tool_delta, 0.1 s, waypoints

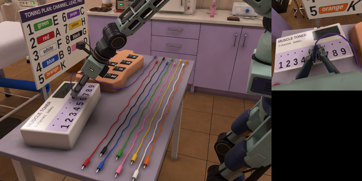R -234 445 787, -58 80 12, 14 -4 99, 11. Base. Camera 549, 0 49 87, 100 1 0

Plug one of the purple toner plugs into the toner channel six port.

R489500511500497500489 B500500500
